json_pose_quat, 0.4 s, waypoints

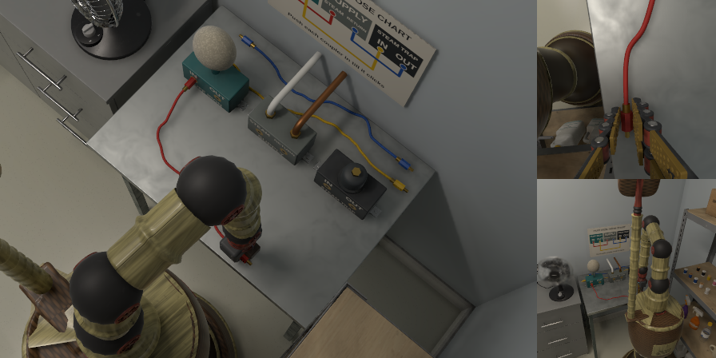R 354 -15 843, -1 -1 -100, 100 5 -1, 17. Camera 88 -275 2681, 23 18 -96, 73 -69 5
{"arm": {"position": [0.354, -0.015, 0.843], "rotation": [0.000, -0.689, -0.725, 0.005], "gripper": 0.017}}

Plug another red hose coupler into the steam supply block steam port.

{"arm": {"position": [0.361, -0.008, 0.882], "rotation": [0.003, -0.670, -0.742, 0.007], "gripper": 0.000}}
